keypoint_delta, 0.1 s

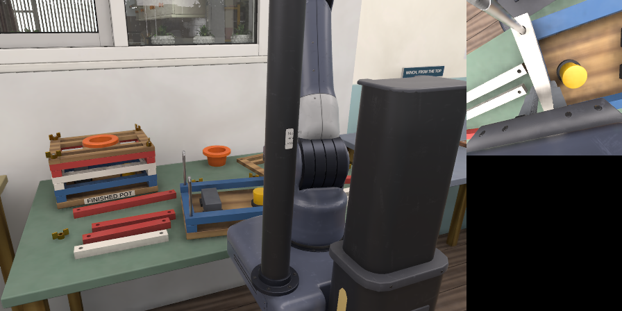R 148 458 1002, 0 100 0, -98 0 -19, 27. Base. Camera 549, 0 34 94, 100 0 0

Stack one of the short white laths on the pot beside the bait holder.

R500507499511501503489501499 B500500500
